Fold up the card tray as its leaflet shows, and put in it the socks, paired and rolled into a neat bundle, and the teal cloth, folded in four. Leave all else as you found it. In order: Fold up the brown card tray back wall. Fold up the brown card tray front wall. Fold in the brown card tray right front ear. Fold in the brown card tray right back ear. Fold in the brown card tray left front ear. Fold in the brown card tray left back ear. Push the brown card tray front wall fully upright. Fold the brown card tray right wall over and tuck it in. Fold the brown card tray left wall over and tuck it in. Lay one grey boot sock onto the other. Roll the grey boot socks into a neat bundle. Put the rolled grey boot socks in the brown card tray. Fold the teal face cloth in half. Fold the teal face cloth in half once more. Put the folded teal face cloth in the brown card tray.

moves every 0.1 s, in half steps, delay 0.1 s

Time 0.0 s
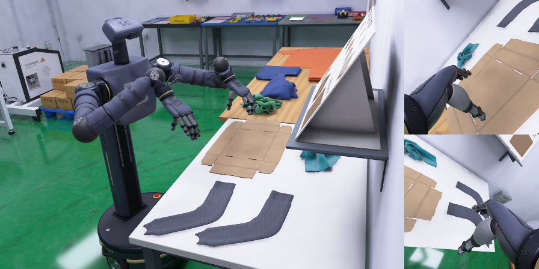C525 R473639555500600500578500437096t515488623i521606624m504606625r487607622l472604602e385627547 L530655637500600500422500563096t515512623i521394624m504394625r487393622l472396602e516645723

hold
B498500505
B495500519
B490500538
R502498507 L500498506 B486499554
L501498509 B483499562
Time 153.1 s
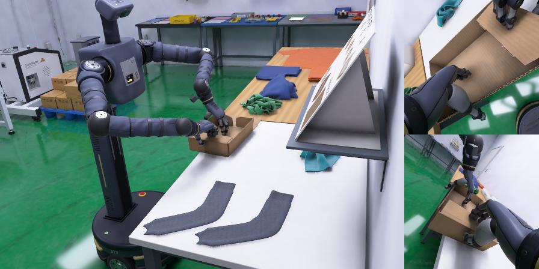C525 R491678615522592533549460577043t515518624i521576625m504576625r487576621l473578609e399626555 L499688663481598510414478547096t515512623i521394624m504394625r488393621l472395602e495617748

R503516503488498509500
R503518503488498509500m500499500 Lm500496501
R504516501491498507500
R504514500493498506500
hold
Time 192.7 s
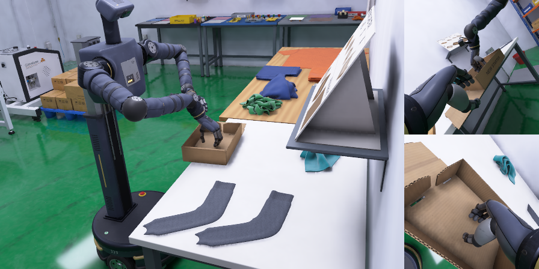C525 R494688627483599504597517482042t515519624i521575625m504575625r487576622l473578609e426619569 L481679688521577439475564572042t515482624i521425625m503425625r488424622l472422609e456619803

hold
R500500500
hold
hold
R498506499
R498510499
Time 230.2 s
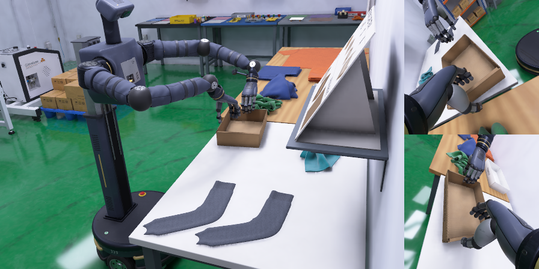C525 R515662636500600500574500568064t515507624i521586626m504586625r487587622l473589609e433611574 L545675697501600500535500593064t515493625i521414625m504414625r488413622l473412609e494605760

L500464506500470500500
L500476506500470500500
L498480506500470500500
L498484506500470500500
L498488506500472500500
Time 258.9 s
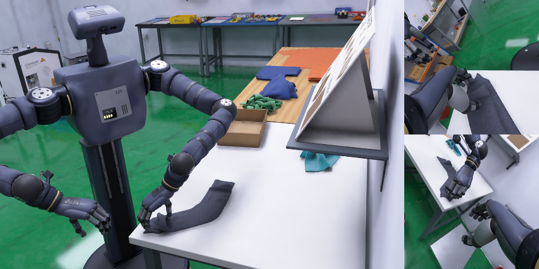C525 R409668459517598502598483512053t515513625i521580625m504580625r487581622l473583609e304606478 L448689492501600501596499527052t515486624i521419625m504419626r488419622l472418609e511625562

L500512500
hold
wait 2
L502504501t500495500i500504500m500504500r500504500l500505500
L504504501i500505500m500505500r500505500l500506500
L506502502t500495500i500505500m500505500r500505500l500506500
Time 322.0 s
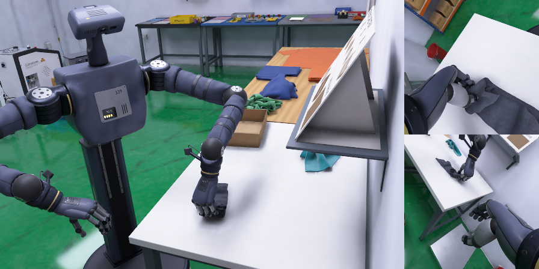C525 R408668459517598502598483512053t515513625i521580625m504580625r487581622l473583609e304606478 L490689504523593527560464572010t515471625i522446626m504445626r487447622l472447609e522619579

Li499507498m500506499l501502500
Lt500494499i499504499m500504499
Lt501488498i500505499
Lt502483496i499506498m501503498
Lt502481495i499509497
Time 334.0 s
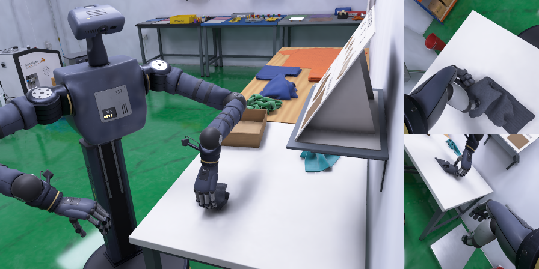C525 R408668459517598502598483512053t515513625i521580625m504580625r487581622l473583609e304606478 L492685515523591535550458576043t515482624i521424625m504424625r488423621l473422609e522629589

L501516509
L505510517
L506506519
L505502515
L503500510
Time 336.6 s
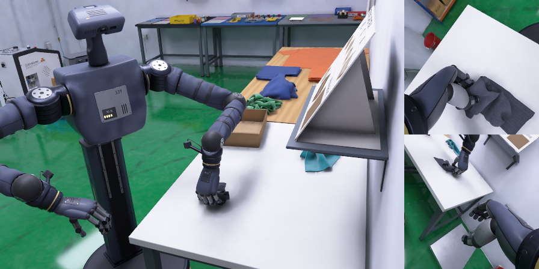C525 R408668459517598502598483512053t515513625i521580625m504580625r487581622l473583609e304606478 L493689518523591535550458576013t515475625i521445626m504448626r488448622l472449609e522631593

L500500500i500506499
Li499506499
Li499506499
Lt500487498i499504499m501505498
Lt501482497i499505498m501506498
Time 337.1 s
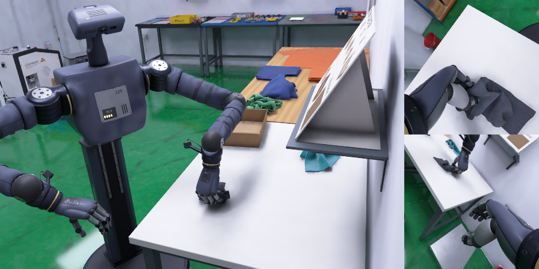C525 R408668459517598502598483512053t515513625i521580625m504580625r487581622l473583609e304606478 L493689518523591535550458576012t515476626i521449626m503450627r487452622l472451609e522631593

Lt501480495i499507497m501506497
Lt501480495i499508497
hold
hold
hold
L500502500
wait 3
L501502503
hold
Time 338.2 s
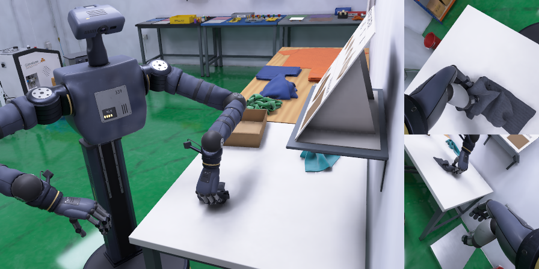C525 R408668459517598502598483512053t515513625i521580625m504580625r487581622l473583609e304606478 L493689518523591535550458576009t515474625i520448626m504450627r487452622l472451609e522631593

hold
L500502500
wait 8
L501498503497500503500
L502490505491500507500
L504480508483500511500
L504470512478500513500
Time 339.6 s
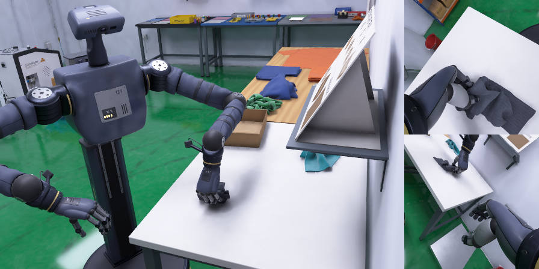C525 R408668459517598502598483512053t515513625i521580625m504580625r487581622l473583609e304606478 L493688519521592532551462577009t515473625i520448626m504450627r487452622l472451609e523630595

L505464515477500515500e512482560
L504460518477502515500
L506454524477502515500
L507450532477502515500i500509497
L508446537477504517500
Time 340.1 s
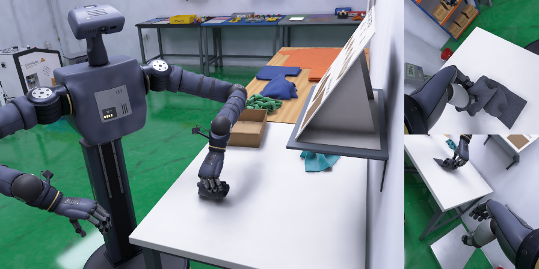C525 R409668459517598502598483512053t515513625i521580625m504580625r487581622l473583609e304606478 L494677523507599510556488582009t515473625i520448626m504450627r487452622l472451609e526625615

L506444541479504516500
L506442543483504513500
L504442542488506510500
L501442543488506510500
L501442545490504509500
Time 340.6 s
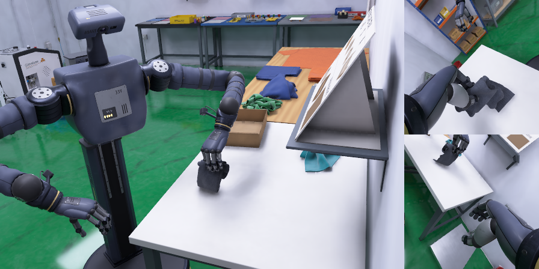C525 R409668459517598502598483512053t515513625i521580625m504580625r487581622l473583609e305606478 L495663532496600494560507580009t515473625i521448626m504450627r487452622l472451609e525618631

L497442544490506509500
L494442538491508507500
L489442534493510506500
L485440535495512507500
L479440533495514507500
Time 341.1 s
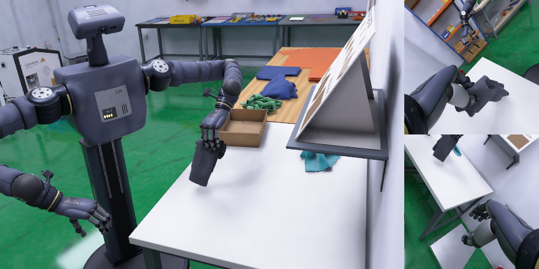C525 R409668459517598502598483512053t515513625i521580625m504580625r487581622l473583609e304606478 L493645544488598485564519574009t516472625i521448626m504450627r487452622l472451609e521606646

L476442532496514505500
L478452524496510505500
L486466516497508503500
L493484508
hold
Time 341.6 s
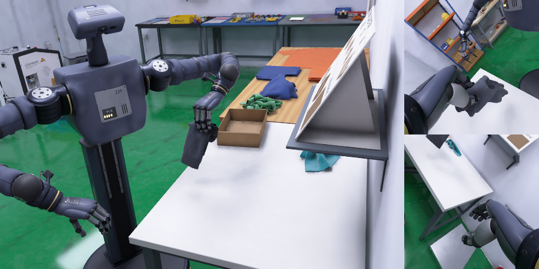C525 R408668459517598502598483512053t515513625i521580625m504580625r487581622l473583609e304606478 L488633550483597483570524567009t516472625i521448626m504450627r487452622l472451609e519602650

L500500500
hold
hold
hold
hold
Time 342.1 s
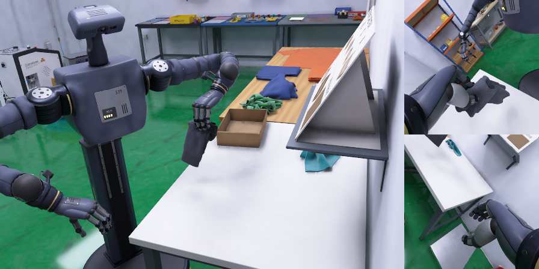C525 R409668459517598502598483512053t515513625i521580625m504580625r487581622l473583609e304606478 L487633551483597483571524567009t516472625i521448626m504450627r487452622l472451609e519602650

hold
hold
hold
hold
hold
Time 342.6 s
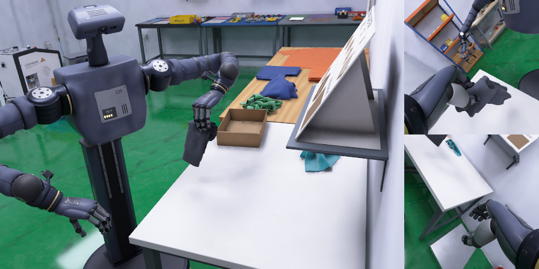C525 R409668459517598502598483512053t515513625i521580625m504580625r487581622l473583609e304606478 L487633550483597483571524567009t516472625i521448626m504450627r487452622l472451609e519602650

B500500502
B500500508
B501500520
B502500533
R504498501 B502500545
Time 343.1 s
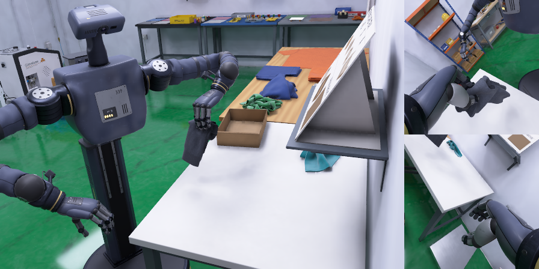C525 R413668460517598503597483516053t515513625i521580625m504580625r487581622l473583609e311606473 L489633554484597482568524569009t516472625i521448626m504450627r487452622l472451609e515602657

B503500554
L501500503 B503500563
R502500501 B503500570
L499500502 B503500575
B504500577
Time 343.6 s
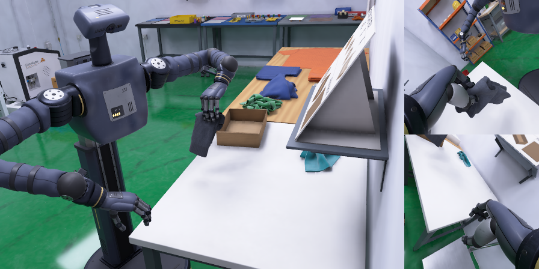C525 R440668466516598506592483535053t515513625i521580625m504580625r487581622l473583609e334606459 L495633573487597480553524581009t515472625i521448626m504450627r487452622l472451609e501602677

B504500577
B504500576
B504500573
B503500567
B503500559
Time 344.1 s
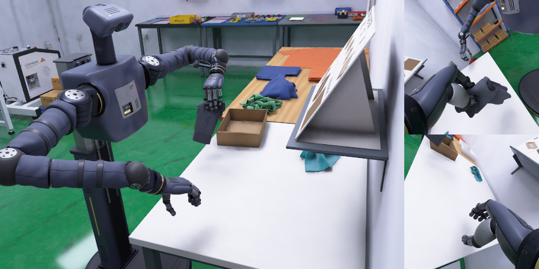C525 R477668485514599511577483562053t515513625i521580625m504580625r487581622l473583609e382606445 L496633604494597477526524594009t515472625i521448626m504450627r487452622l472451609e468602707

B502500549
R498500499 B502500538
B501500527
R497500497 B501500515
R497500497 L501498498 B505500504
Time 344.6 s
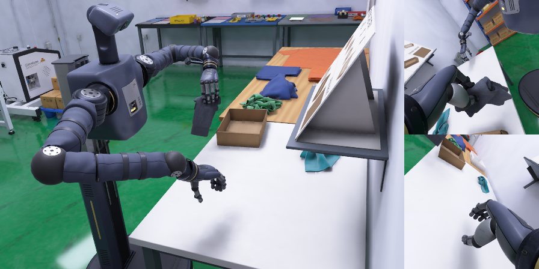C525 R492668498512599512567483572053t515513625i521580625m504580625r487581622l473583609e401606445 L493633618498597476511524596008t514472625i521448626m504450627r487452622l472451609e452602715

B516500499
L503500497 B532500499
B545500500
B551500499
B550500499
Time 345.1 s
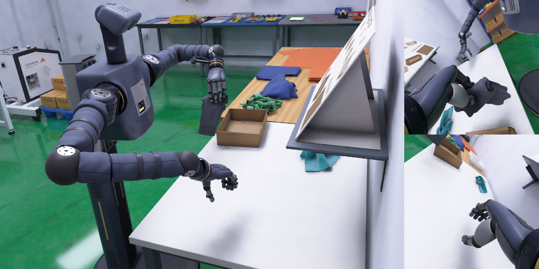C525 R506668495512598513567483573053t515513625i521580625m504580625r487581622l473583609e418606441 L508633615498597476511524596008t514472625i521448626m504450627r487452622l472451609e470602711

B543500500
L493498502500500500500 B530500500
L493498502 B513500500
hold
hold
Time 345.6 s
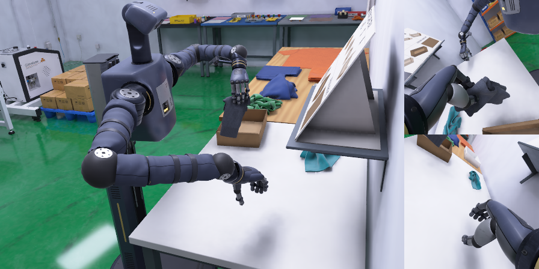C525 R523669491511599513567483572053t515513625i521580625m504580625r487581622l473583609e431606438 L525633611497597476511524596008t514472625i521448626m504450627r487452622l472451609e483602708

hold
hold
hold
hold
hold
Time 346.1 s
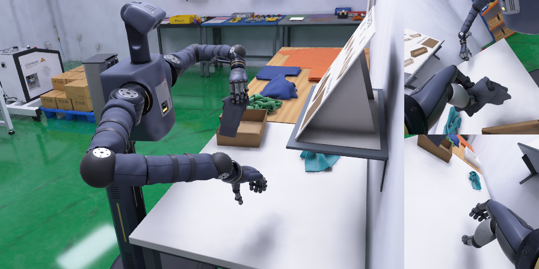C525 R522668491512599513567483572053t515513625i521580625m504580625r487581622l473583609e430606438 L524633611497597476511524596008t514472625i521448626m504450627r487452622l472451609e483602708

hold
hold
hold
hold
hold
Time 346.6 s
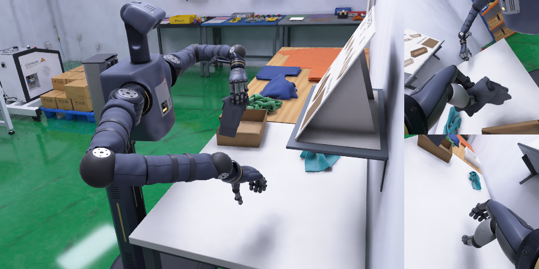C525 R522668491512598513567483572053t515513625i521580625m504580625r487581622l473583609e430606438 L524633611497597476511524596008t514472625i521448626m504450627r487452622l472451609e483602708

hold
hold
hold
hold
hold
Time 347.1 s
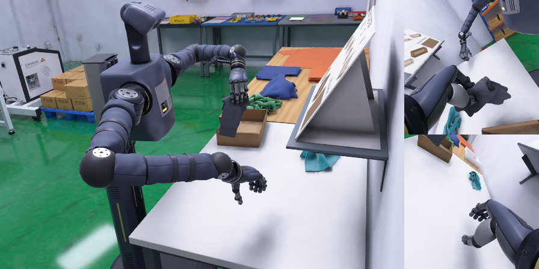C525 R522668491512598513567483572053t515513625i521580625m504580625r487581622l473583609e430606438 L524633611497597476511524596008t514472625i521448626m504450627r487452622l472451609e483602708

L505500515503504499500
L512498530507510498500
L519498547511516498500
L525500560514520497500
L526500567516522497500
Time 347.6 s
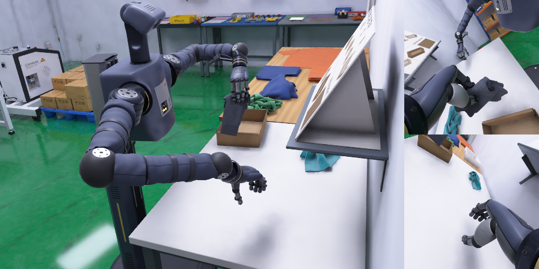C525 R522668491512598513567483572053t515513625i521580625m504580625r487581622l473583609e430606438 L526633618497598481518520596008t514472625i521448626m504450627r487452622l472451609e483602708

L525498567516522497500
L523500566517520495500
L523504564519520494500
L523510566520520492500
L525520567520520492500
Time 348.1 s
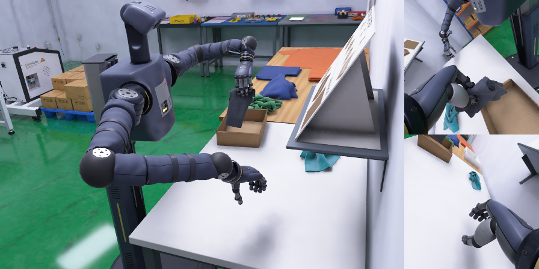C525 R522668491512598513567483572053t515513625i521580625m504580625r487581622l473583609e430606438 L533633638500600497539503592008t515473625i521448626m504450627r487452622l472451609e486603707

L522530561520520492500
L518538556518518492500
L513548547513512494500
L512554538508508496500
L507550528
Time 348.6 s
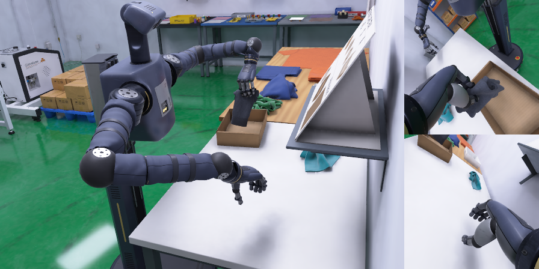C525 R522668491512598513567483572053t515513625i521580625m504580625r487581622l473583609e430606438 L539643653506599510552488585008t516473625i521449626m504450627r487452622l472451609e486604707

L505540517503504499500
L500528504
L498522495
L493522489
L491526484
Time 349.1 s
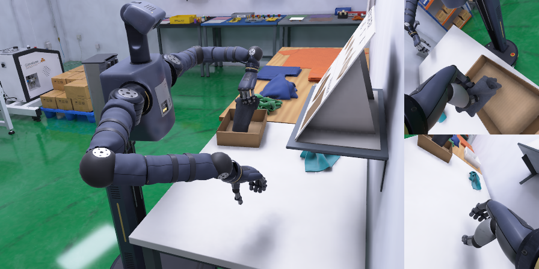C525 R522668491512598513567483572053t515513625i521580625m504580625r487581622l473583609e430606438 L539652656507599511554486583008t516473625i521449626m504450627r487452622l472451609e485604707

L490528479
L491526478497500501500
L490522475495500502500
L487520472495500502500
L487520472494500504500
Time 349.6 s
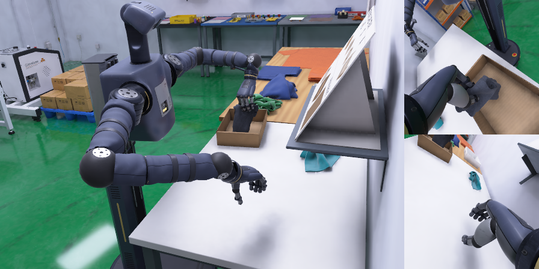C525 R522668491512598513567483572053t515513625i521580625m504580625r487581622l473583609e430606438 L537659650506599510554488583008t516473625i521449626m504450627r487452622l472451609e485606707

L488520474492500504500
L489520477492498504500
L490520481492498505500
L491520484489496507500
L493520485489496507500
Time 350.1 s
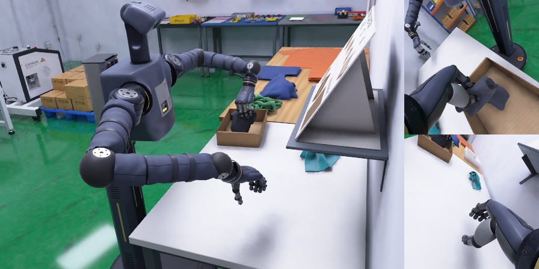C525 R522668491512598513567483572053t515513625i521580625m504580625r487581622l473583609e430606438 L534664643502600504553496584008t516473625i521449626m504450627r487452622l472451609e486608706

L492520486489496507500
L494520487487494506500
L493520489487494506500
L495518490489496507500
L496516492492498505500
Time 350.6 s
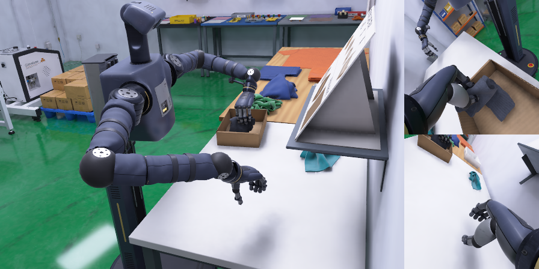C525 R522668491512598513567483572053t515513625i521580625m504580625r487581622l473583609e430606438 L531671639496600492549509587008t516472625i521448626m504450627r487452622l472451609e486610706

L498512495493498502500
hold
hold
L500500500499500502500
L500500500
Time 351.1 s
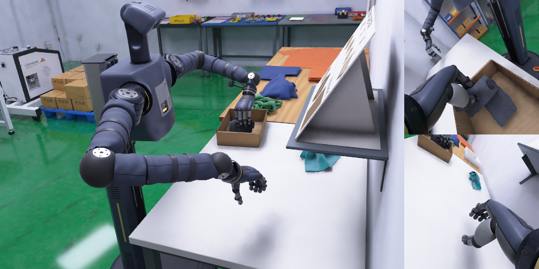C525 R522668491512598513567483572053t515513625i521580625m504580625r487581622l473583609e430606438 L531673638494599488548514587008t516472625i521448626m504450627r487452622l472451609e486610706

hold
hold
L498502499497498501500
L498504499495498502500
L498508499490496505500
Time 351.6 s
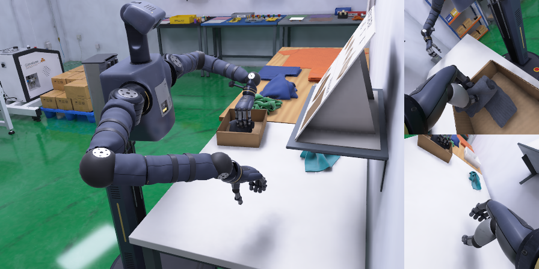C525 R522668491512598513567483572053t515513625i521580625m504580625r487581622l473583609e430606438 L531673638493599487547515587008t516472625i521448626m504450627r487452622l472451609e486611706

L499510497487494506500
L498510499487494506500
L500510500487494506500
L500512500487494506500
L499512502486494508500
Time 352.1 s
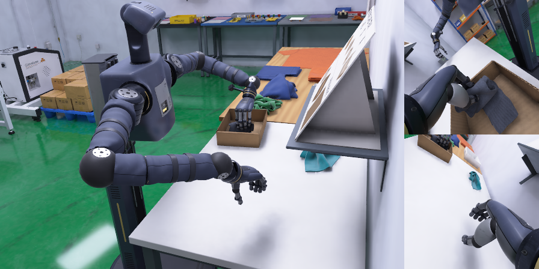C525 R522668491512598513567483572053t515513625i521580625m504580625r487581622l473583609e430606438 L530675637489596476542526587008t515472625i521448626m504450627r487452622l472451609e485611706

L499510502485494505500
L499512504485494505500
L499512504487494506500
L499512504487494506500
L500510504485494505500
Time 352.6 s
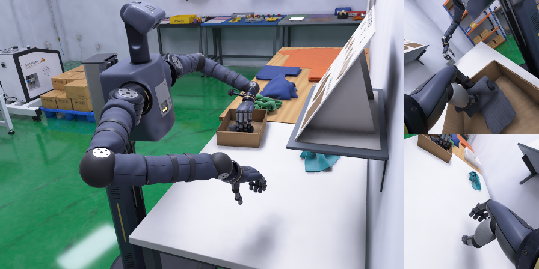C525 R522668491512598513567483572053t515513625i521580625m504580625r487581622l473583609e430606438 L530678637485591462534541585008t515472625i521448626m504450627r487452622l472451609e485614706

L500510506485494505500
L500510511487494506500
L501508513487494506500
L503504520486492503500
L505504527486492503500
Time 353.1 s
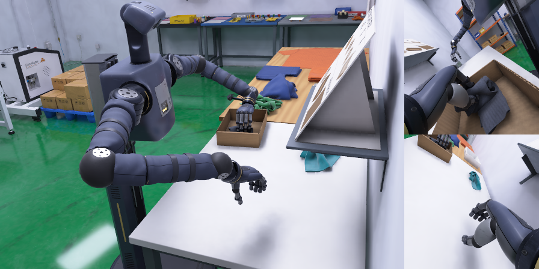C525 R522668491512598513567483572053t515513625i521580625m504580625r487581622l473583609e430606438 L530680639483585449527553580008t515472625i521448626m504450627r487452622l472451609e484616706

L505506534488494504500
L507510534490496503500
L506510530493496502500
L504508523
L502504511
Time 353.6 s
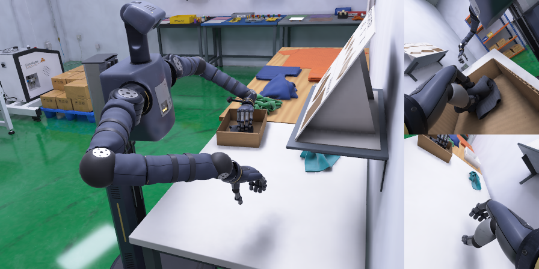C525 R522668491512598513567483572053t515513625i521580625m504580625r487581622l473583609e430606438 L532682648484579441522561576008t515472625i521448626m504450627r487452622l472451609e484618705

L501502503499500502500
hold
hold
hold
L500504500
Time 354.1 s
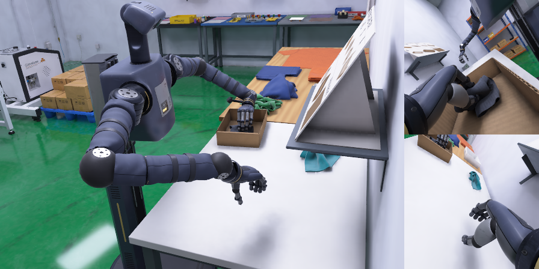C525 R522668491512598513567483572053t515513625i521580625m504580625r487581622l473583609e430606438 L532683648483579441521562576008t515472625i521448626m504450627r487452622l472451609e485618705

L500506500498500499500
L499506497
L498506493497500501500
L497504490497500501500
L497502490
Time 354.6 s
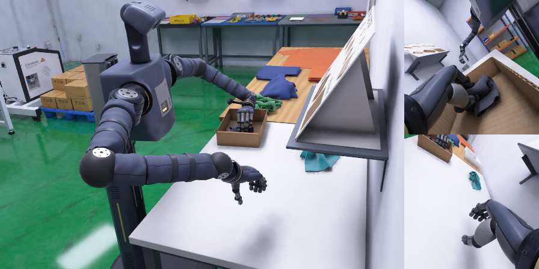C525 R522668491512598513567483572053t515513625i521580625m504580625r487581622l473583609e430606438 L532684647483578439521563575008t515472625i521448626m504450627r487452622l472451609e485620704

L498500489
L496502488497500501500
L495502485
L495500483e504494500
L497500486
